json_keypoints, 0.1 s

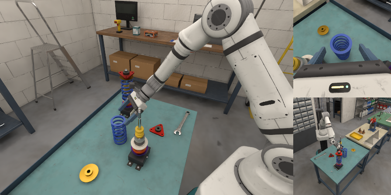R 585 242 169, 13 73 -67, 98 -18 0, 98. Camera 112 446 652, 66 -47 -59, -56 -82 3
{"arm": {"points": [568.9, 154.4, 249.5, 527.1, 253.0, 169.6, 642.8, 231.5, 169.2]}}

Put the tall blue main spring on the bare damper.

{"arm": {"points": [568.6, 169.9, 227.9, 526.8, 268.5, 148.0, 642.5, 247.0, 147.5]}}
